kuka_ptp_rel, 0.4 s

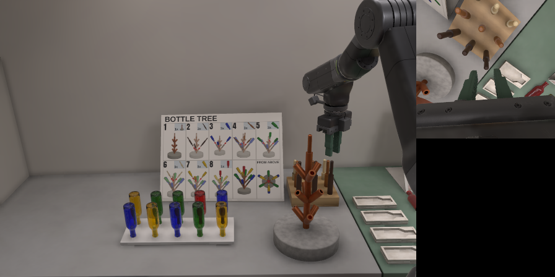R joints 36 50 65 0 66 -27, 508 -408 189, 0 0 -100, -16 -99 0, 27. Torso joints 491. Base. Camera -10 685 712, 64 -67 -37, -73 -68 -5

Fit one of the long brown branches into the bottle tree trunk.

PTP_REL {A1 -0.02, A2 3.14, A3 1.68, A4 -0.42, A5 -5.07, A6 -0.27}
